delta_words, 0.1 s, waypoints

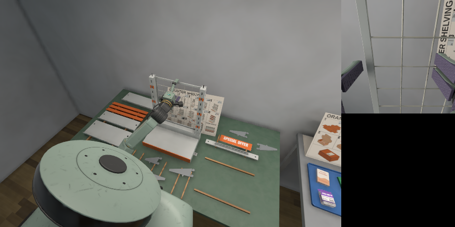R 25 637 854, 40 0 91, 0 100 0, 113. Base. Camera 1796, -2 70 71, 100 2 0

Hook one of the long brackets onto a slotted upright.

R left 1 near 1 tipaway 0 B500500500
